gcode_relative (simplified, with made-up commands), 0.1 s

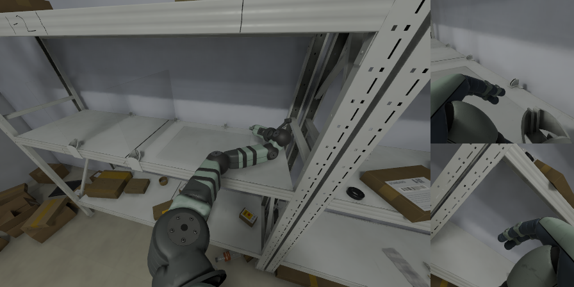R 376 -193 848, 23 35 -91, 76 51 40, 70, tips 12 -2 104, 20 81 106, 6 80 105, -8 34 55. L 584 580 1161, 60 54 -59, 58 -80 -15, 79, tips 13 7 104, 20 -86 106, 5 -85 105, -8 -34 55. Base. Head 65 36. Camera 90 80 1554, 34 74 -58, 91 -42 0

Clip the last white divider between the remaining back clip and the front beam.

T1 G91 G1 X0.0 Y0.0 Z0.0 A0.0 B0.0 C0.0 S70.9
T2 G91 G1 X9.7 Y6.8 Z-8.7 A0.1 B0.3 C-0.2 S79.4
